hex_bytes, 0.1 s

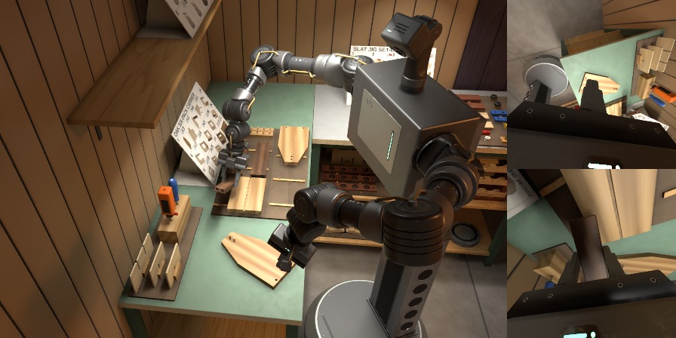R -126 1140 1272, -19 94 -27, 95 10 -31, 41. L 45 954 736, -26 95 17, -80 -31 52, 0. Base. Camera 1264, -2 65 76, 100 3 0

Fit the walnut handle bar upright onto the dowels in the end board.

77A8557F9829728858B62800800800800800800FFD800800800
